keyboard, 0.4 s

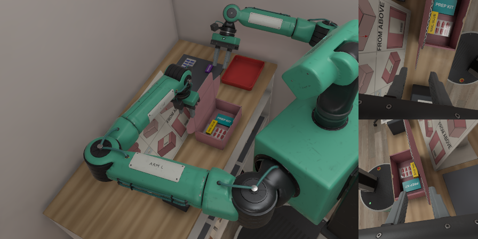R 36 990 1040, -31 75 -59, -82 10 56, 38. L -107 988 796, 3 100 6, 87 0 -49, 39. Base. Camera 1232, -11 79 61, 99 14 0

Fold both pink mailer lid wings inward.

R> a2 f14 w8 i2 q4 j5 L> d2 f2 i1
